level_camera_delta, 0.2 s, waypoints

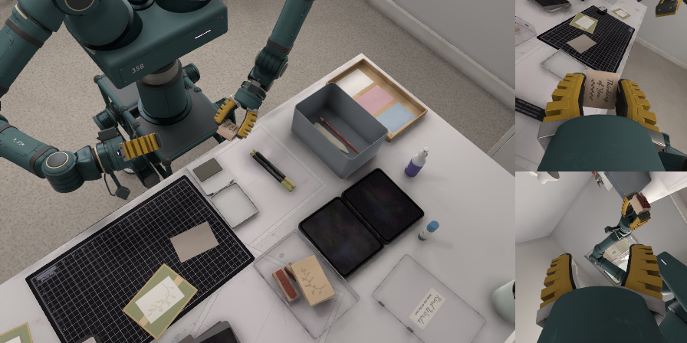R -190 795 523, 91 0 41, -24 82 52, 67. L -31 902 641, -51 41 -75, -85 -14 50, 42. Camera 1037, 4 87 49, 100 -4 0

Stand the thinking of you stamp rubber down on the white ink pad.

R500500500500500500499 L498519502510509487490
